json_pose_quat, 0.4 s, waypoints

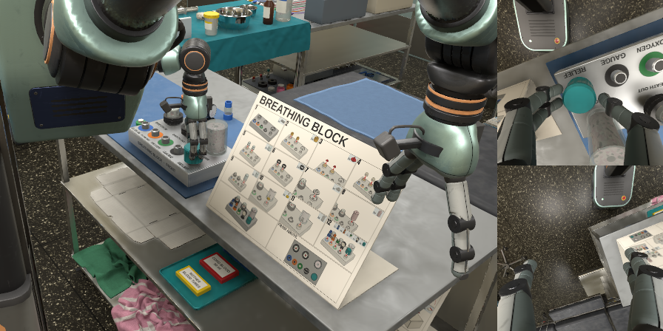R 411 -385 362, 0 0 -100, 0 100 0, 126, tips 0 -75 146, 12 74 147, -12 74 147. L 328 337 95, -2 -3 -100, 5 100 -3, 52, tips 0 36 145, 12 -33 147, -12 -33 147. Base. Camera 21 -787 736, 32 80 -51, 94 -34 6
{"right": {"position": [0.411, -0.385, 0.362], "rotation": [0.001, 0.000, -1.000, 0.000], "gripper": 0.126, "thumb": [0.000, -0.075, 0.146], "index": [0.012, 0.074, 0.147], "middle": [-0.012, 0.074, 0.147]}, "left": {"position": [0.328, 0.337, 0.095], "rotation": [0.009, -0.025, -1.000, 0.013], "gripper": 0.052, "thumb": [0.000, 0.036, 0.145], "index": [0.012, -0.033, 0.147], "middle": [-0.012, -0.033, 0.147]}, "base": [0.000, 0.000, 0.000]}

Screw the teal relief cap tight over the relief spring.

{"right": {"position": [0.410, -0.385, 0.363]}, "left": {"position": [0.326, 0.337, 0.095], "rotation": [0.003, 0.392, -0.920, 0.016], "gripper": 0.051, "thumb": [0.000, 0.035, 0.145]}}
